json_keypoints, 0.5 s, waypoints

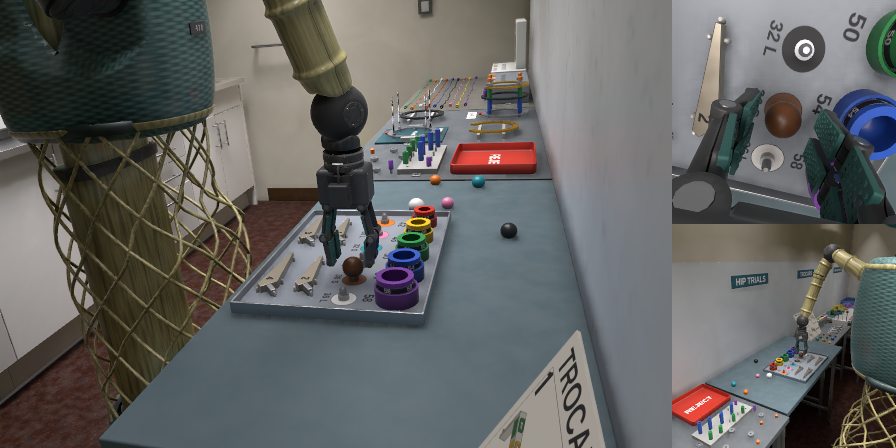R 635 -335 62, 0 0 -100, 100 7 0, 52. Base. Camera 919 -1125 431, -34 87 -35, 94 33 -9
{"arm": {"points": [635.0, -334.9, 182.2, 599.3, -337.2, 62.2, 670.8, -332.6, 62.2]}, "base": [0.0, 0.0, 0.000]}

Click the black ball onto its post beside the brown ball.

{"arm": {"points": [689.0, -280.3, 240.2, 653.2, -282.7, 120.2, 724.7, -278.5, 120.1]}, "base": [0.5, 0.0, -0.001]}
